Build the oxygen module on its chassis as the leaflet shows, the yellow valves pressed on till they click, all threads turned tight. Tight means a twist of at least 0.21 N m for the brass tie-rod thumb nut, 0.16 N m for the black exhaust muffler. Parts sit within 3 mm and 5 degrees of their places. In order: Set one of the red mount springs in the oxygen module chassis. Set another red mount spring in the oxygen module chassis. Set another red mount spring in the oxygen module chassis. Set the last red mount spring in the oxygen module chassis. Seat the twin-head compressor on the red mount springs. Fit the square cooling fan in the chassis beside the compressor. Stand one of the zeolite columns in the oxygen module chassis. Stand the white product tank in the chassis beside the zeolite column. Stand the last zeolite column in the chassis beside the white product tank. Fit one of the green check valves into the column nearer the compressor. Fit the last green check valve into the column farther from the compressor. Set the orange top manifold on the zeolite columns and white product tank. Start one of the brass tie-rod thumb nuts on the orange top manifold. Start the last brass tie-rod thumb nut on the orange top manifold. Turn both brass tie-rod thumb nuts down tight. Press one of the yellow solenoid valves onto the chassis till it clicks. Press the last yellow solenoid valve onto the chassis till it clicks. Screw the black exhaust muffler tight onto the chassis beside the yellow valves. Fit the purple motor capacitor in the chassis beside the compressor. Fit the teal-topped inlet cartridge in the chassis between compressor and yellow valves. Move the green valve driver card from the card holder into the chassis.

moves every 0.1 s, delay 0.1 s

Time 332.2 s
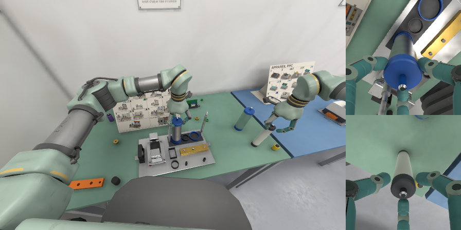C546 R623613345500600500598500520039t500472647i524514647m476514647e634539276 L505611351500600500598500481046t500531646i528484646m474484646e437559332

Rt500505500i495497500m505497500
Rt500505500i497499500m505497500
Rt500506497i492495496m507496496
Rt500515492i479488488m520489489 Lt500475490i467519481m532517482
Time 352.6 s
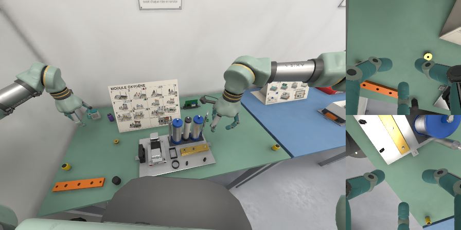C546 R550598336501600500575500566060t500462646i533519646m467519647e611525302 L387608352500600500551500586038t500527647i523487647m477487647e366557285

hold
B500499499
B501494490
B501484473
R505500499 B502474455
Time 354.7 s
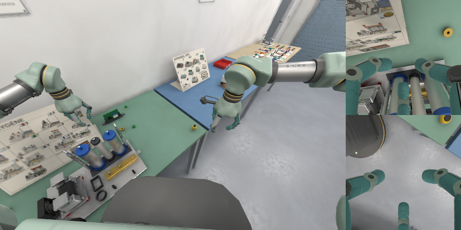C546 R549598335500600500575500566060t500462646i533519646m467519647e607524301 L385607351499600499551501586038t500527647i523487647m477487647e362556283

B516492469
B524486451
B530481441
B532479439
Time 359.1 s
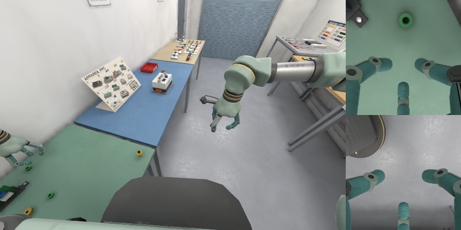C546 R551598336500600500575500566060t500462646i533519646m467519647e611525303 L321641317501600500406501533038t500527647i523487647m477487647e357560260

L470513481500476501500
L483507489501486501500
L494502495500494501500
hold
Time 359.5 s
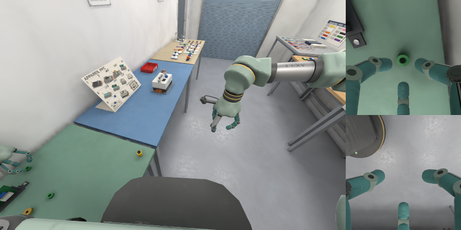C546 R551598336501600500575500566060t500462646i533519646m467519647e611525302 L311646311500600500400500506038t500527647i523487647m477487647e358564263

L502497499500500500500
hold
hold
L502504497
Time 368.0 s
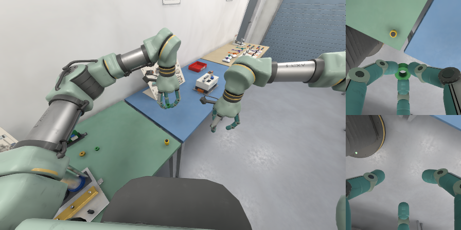C546 R550598336500600500575500566060t500462646i533519646m467519647e610525302 L494586356500600500471500596016t500516646i515492646m487492646e430545331

L498499498 B495500563
B495500557
B496500546
B498500530
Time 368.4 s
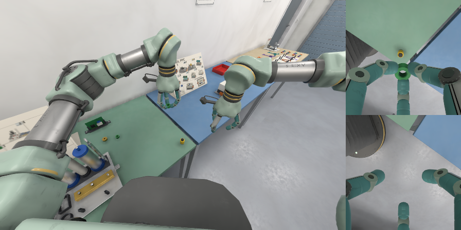C546 R550598336501600500575499566060t500462646i533519646m467519647e611525302 L495586356500600500471500596016t500516646i515492646m487492646e432545332

B500500513
B501501512
B501503526
B502505544
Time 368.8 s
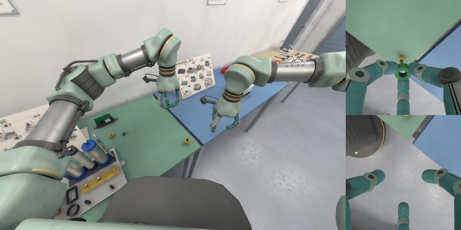C546 R550598336500600500575500566060t500462646i533519646m467519647e609525302 L494586356499600500471500596016t500516646i515492646m487492646e430545332

B502506556
B503506563
B503506563
B502506557
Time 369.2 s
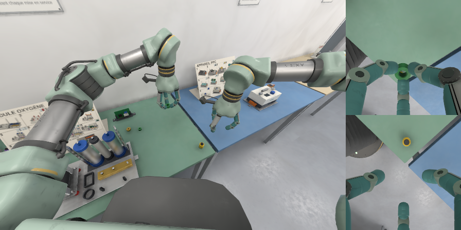C546 R550598336501600500575500566060t500462646i533519646m467519647e611525302 L494586356500600500471500596016t500516646i515492646m487492646e431545331

B502505545
B501503529
B500501514
B501501513
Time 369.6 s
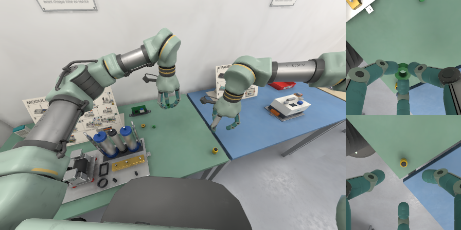C546 R550598335501600500575499566060t500462646i533519646m467519647e611525302 L495586356500600500471500596016t500516646i515492646m487492646e432545331

B502502526
B503503543
B504504556
B505505563
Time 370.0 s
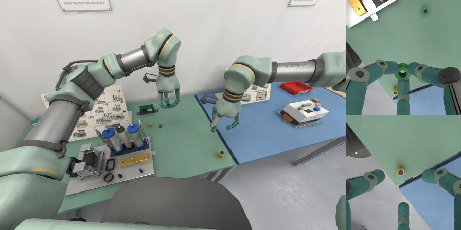C546 R550598336500600500575500566060t500462646i533519646m467519647e609525303 L494586357499600500471500596016t500516646i515492646m487492646e430545332

B505505564
B504505558
B503504547
B502502531
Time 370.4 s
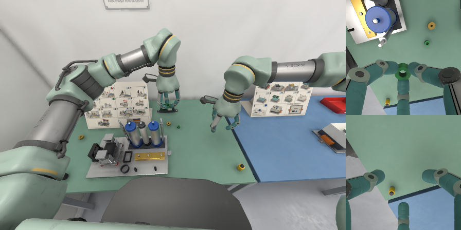C546 R550598335501600500575500566060t500462646i533519646m467519647e611525301 L495586356500600500471500596016t500516646i515492646m487492646e432545331

B501500515
B500500512
B499502524
B499503542
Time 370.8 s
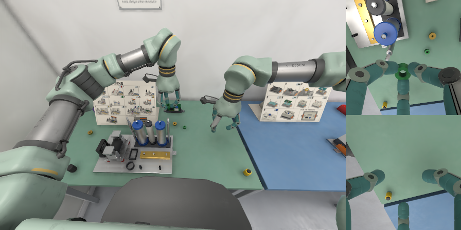C546 R550598336500600500575500566060t500462646i533519646m467519647e609525302 L494586356500600500471500596016t500516646i515492646m487492646e430545332

B500503556
B500504564
B499504565
B499504559
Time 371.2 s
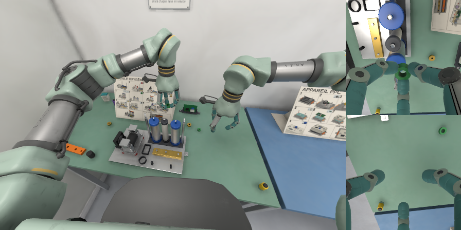C546 R550598336501600500575500566060t500462646i533519646m467519647e610525302 L494586356500600500471500596016t500516646i515492646m487492646e431545331

Lt501489495i483509490m514507492 B499503548
B500502532
B500500515
hold
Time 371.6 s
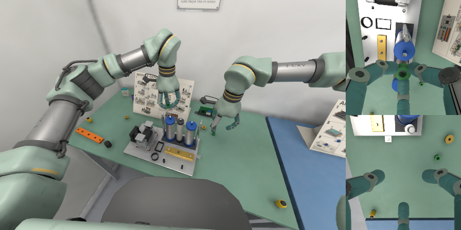C546 R550598336501600500575499566060t500462646i533519646m467519647e611525302 L495586356500600500471500596016t500516646i515492646m486492646e432545332

hold
hold
hold
hold
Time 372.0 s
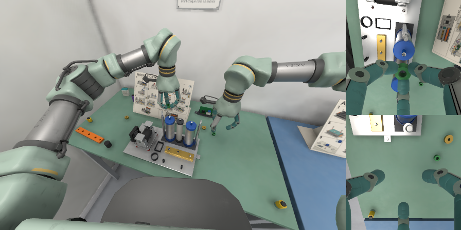C546 R550598336500600500575500566060t500462646i533519646m467519647e610525302 L494586356500600500471500596016t500516646i515492646m486492646e431545332

R502510505500506500500t500503500i497498500m503498500 L499508498500507500500
R507521513500513500500t500511500i490494500m509494500 L501518499500515500500
R511532519500518500500t500503499i496498499m504497499 L502526499500520500500t501489495i482510489
R512536523500520500500t500501500i498499500m502499500 L502526499500521500500
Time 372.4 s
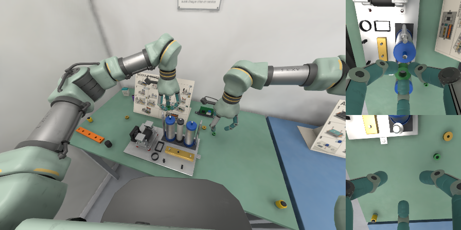C546 R552605340500600500583500556046t500469646i527516646m473516646e611530304 L495591356500600500486500599016t500516646i515492646m486492646e431548332

R512538523500521500500t500501500i499500500m501500500 L502525499500518499500
R512537523501522500500t500507499i493496498m507496498 L501522498500515499500
R512537522501521500500t500502500i498499500m502499500 L500514498500509500500
R512537522501521500500t500501500i499499500m501499500 L499505498
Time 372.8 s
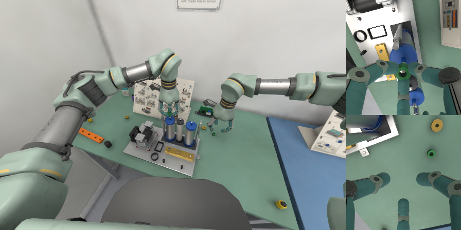C546 R557619349500600500595500531039t500472646i524514645m477514645e610540306 L496600356500600500506500600016t500516646i515492646m486492646e431553332

R512537522501521500500t500505499i494496498m506496498
R512537522501522500500t500501500i499499500m501499500
R512537523501521499500t500505499i493496498m507496498
R512536523501521500500t500500501i500500501m500500501 Lt501489495i483509490m514506493
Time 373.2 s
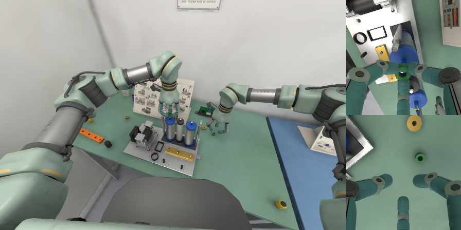C546 R562634358500600500600500503033t500474645i521512645m479512645e607550309 L496600356500600500507500600016t500516646i515492646m486492646e431553332

R511533521500519500500t500505499i494497498m506497498
R509528517500517500500t500498501i504503502m496503502
R505518510501511500500
Ri505503502m495503502
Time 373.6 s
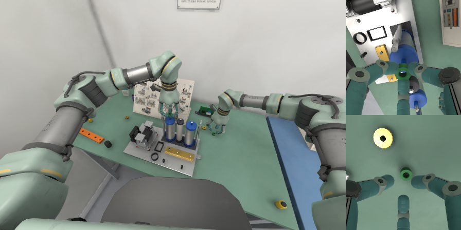C546 R566645365500600499598500481033t500475646i521513646m479512646e604559312 L496600356500600500506500600016t500516646i515492646m486492646e431553332

Lt501489495
Lt501489495
Lt501489495
Lt501489495
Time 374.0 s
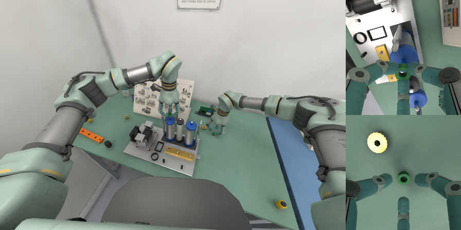C546 R566646365500600500598500480037t500474646i523514646m477514646e604559312 L496600356500600500506500600016t500516646i515492646m486492646e431553332

Lt501489495
R498498499 Lt501489495
Lt501489495
Lt501489495
R498498499 Lt501489495
Lt501489495
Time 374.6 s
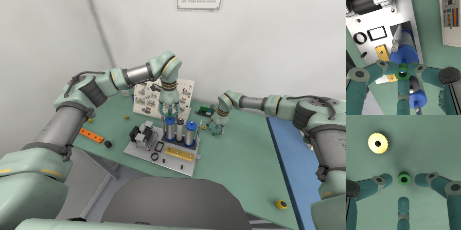C546 R566646365500600500598500480037t500474646i523514646m477514646e604559312 L496600356500600500506500600016t500516646i515492646m486492646e431553332

Lt501489495
Lt501489495
R500502497 L499500499t501489495
R502507495499500499500 L499502499501500499500t501489495
R503513494 L500503499t501489495
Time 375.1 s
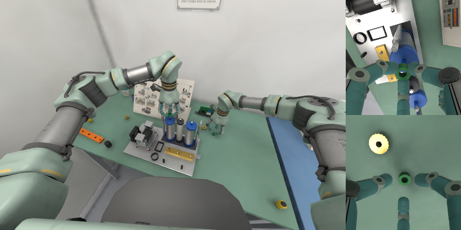C546 R566646365500600500598500480037t500474646i523514646m477514646e604560312 L496601356500600500506500600016t500516646i515492646m486492646e431553332

R502517496 L500502499t501489495
R501516498t500504500i496498500m504497500 L499502499t501489495
R500512499 L499504499t501489495
R499507499t500505500i496497500m504497500 L499508499t501489495
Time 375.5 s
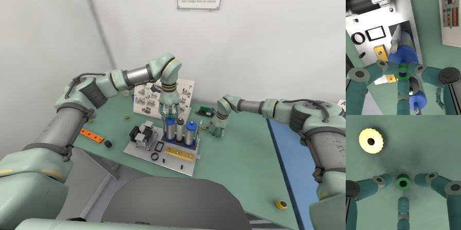C546 R567653364501600499598499480033t500476646i521513646m479512647e603563312 L496602356501600500506500600016t500516646i515492646m486492646e430555332

Rt500504500i496497500m504498500 L499512499t501489495
Rt500504500i496497500m504498500 L499513499t501489495
Rt500504500i496498500m504498500 L499511498t501489495
Rt500504500i496498500m504497500 L499506498t501489495
